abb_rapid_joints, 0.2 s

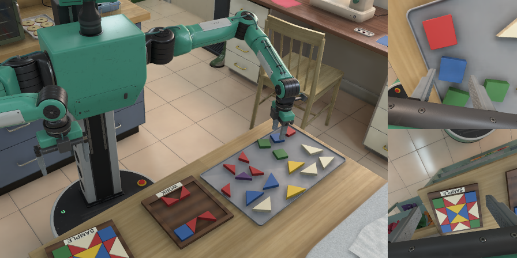R joints 105 56 -86 125 -74 98 -109, 443 -233 1042, 0 0 -100, 0 100 0, 110. L joints 81 95 -96 104 87 -75 -94, 415 609 826, 0 0 -100, 97 -25 0, 56. Torso joints 572. Base. Camera 1350 -375 1853, -67 41 -62, 50 86 4
T_ROB_R: MoveAbsJ [104.7,56.4,-86.5,125.5,-74.1,98.0,-109.5], vmax, fine, tool0;
T_ROB_R: g_MoveTo 110.0;
T_ROB_L: MoveAbsJ [80.8,94.7,-96.1,104.4,86.7,-75.0,-94.4], vmax, fine, tool0;
T_ROB_L: g_MoveTo 55.8;
Set_torso [572.4];
Set_base [0.0,0.0,0.0];

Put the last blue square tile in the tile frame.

T_ROB_L: MoveAbsJ [80.3,94.4,-96.4,104.1,86.6,-74.2,-94.4], vmax, fine, tool0;
